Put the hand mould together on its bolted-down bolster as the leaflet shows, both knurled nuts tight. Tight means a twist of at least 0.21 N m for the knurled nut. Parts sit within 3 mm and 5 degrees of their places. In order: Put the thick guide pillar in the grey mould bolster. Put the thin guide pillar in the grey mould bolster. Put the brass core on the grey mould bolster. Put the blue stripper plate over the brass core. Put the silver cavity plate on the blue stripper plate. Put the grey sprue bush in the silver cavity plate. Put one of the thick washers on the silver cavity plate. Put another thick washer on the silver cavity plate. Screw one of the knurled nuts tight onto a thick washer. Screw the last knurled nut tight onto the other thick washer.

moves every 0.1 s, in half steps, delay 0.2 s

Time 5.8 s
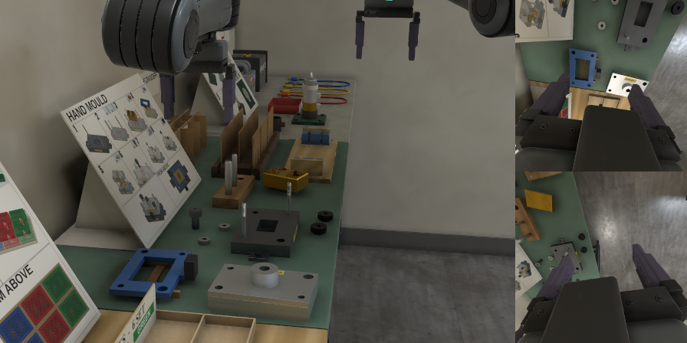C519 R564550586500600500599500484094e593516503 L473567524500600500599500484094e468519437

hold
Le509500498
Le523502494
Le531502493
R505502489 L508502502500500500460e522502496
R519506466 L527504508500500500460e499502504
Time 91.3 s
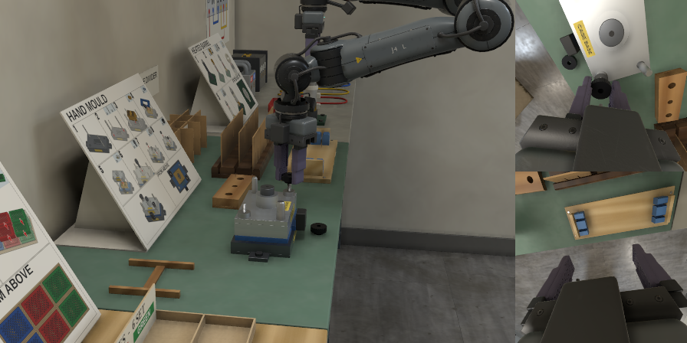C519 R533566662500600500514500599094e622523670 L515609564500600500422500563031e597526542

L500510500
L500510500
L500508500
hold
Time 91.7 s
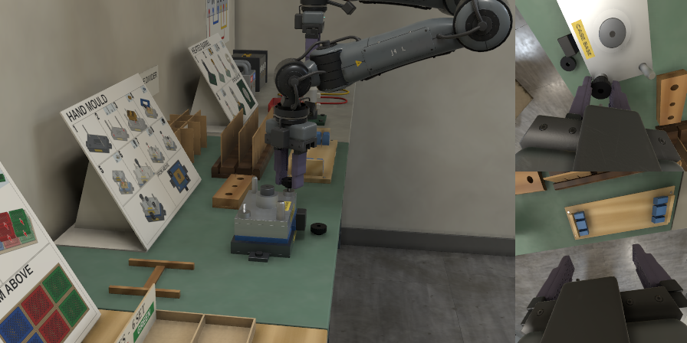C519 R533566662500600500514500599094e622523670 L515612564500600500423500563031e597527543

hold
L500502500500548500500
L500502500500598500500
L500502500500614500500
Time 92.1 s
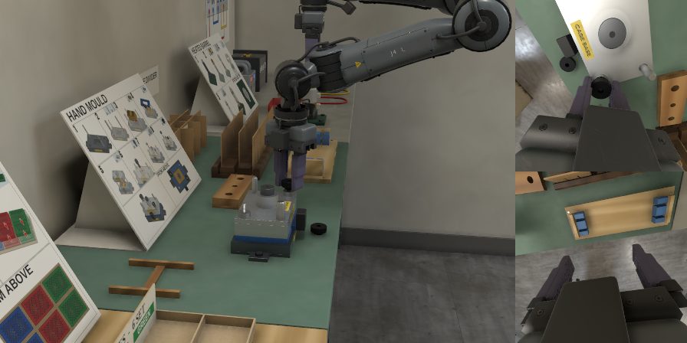C519 R533566662500600500514500599094e622523670 L515612564500600500426500567030e597527544

L500502500498616499500
L500502500498618499500
L500502500500618500500
L500502500499616502500e468500447
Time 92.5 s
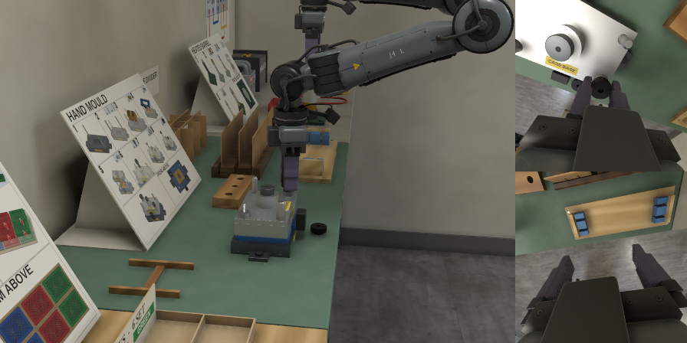C519 R533566662500600500514500599094e622523670 L515612564500600500502500600030e595527534

L500502500499616502500
L500502500500616500500
L500502500500616500500
L500502500499618502500
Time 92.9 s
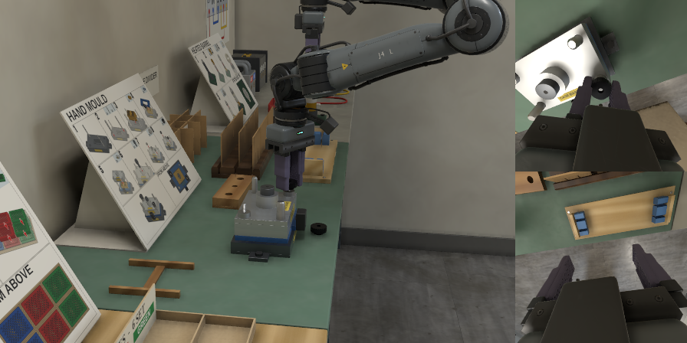C519 R533566662500600500514500599094e622524670 L515612564500600501579500562030e588527524

L500502500499618502500
L500502500500616500500
L500502500499616502500
L500502500499616502500
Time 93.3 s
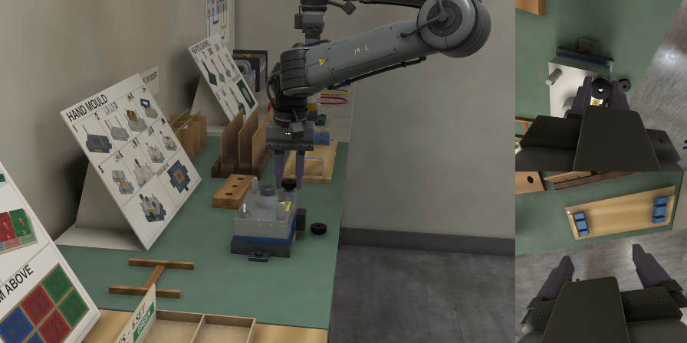C519 R533566662500600500514500599094e622523670 L515612565500600501595500468029e572525511

L500502500500616500500
L500502500500616500500
L500502500500616500500
L500502500502616501500e446474480
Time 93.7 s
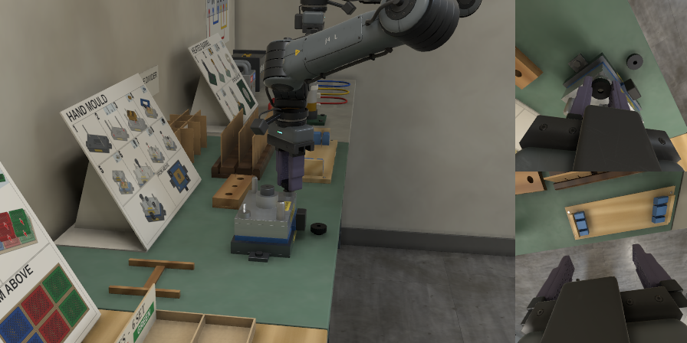C519 R533566662500600500514500599094e622523670 L515612564500600500536500407029e556519502

L500502500502616501512
L500502500502616501500
L500502500502608501500
L500502500500566500500
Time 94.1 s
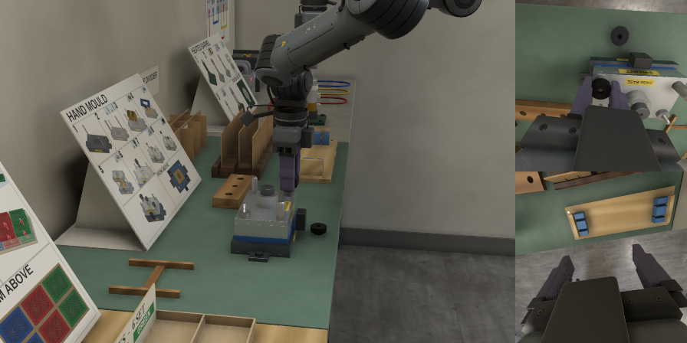C519 R533566662500600500514500599094e622523670 L515612564500600500460500408029e547515500

L500502500500516500500
L502500501502454501500
L500500500500406500500e544520505
L502500501500388500500
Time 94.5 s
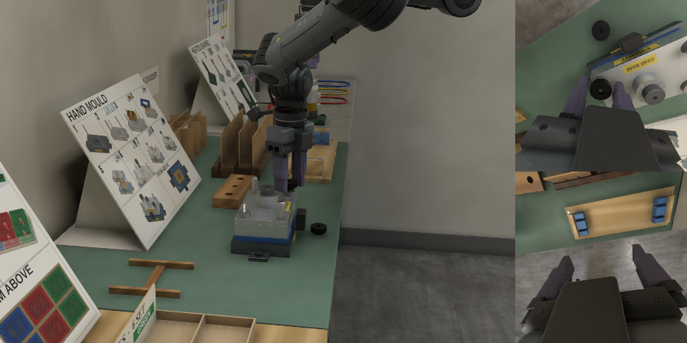C519 R533566662500600500514500599094e622523670 L515613564500600500432500426041e540512499

L501500502500384500500
L498500499500384500500
L498500499500384500500e562526523
L500500500500384500500
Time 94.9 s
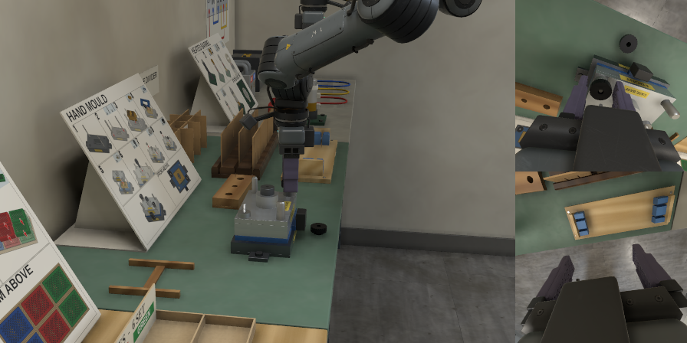C519 R533566662500600500514500599094e622523670 L515613564500600500511500401041e550517500

L502502501500384500500
L499500502498384499500e571524542
L499500502498384499500
L500500500500384500500
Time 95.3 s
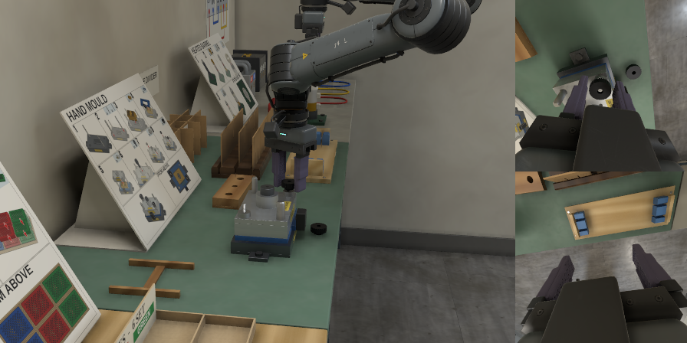C519 R533566662500600500514500599094e622523670 L515613564500600501585500447041e565522506

L498500499500384500500
L498500499498386499500
L499500502498386501500
L500500500499384502500
